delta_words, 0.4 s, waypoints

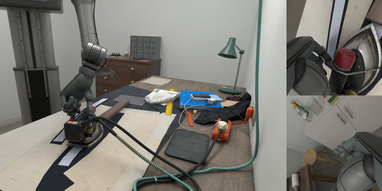R -941 65 290, 71 39 -58, -70 41 -58, 114, tips 18 -13 147, 25 124 148, 5 125 149, -15 125 145, -33 123 122. L -216 299 623, 19 76 -63, 79 -49 -36, 48, tips 18 -11 148, 18 -101 149, 7 -52 88, -12 -48 78, -26 -46 71. Camera 375, 1 30 95, 100 -4 0

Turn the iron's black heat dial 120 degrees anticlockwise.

R right 1 tipaway 0 L right 2 away 4 cw 7 open 1t500500500i500500500m500500499r500501500l500500500
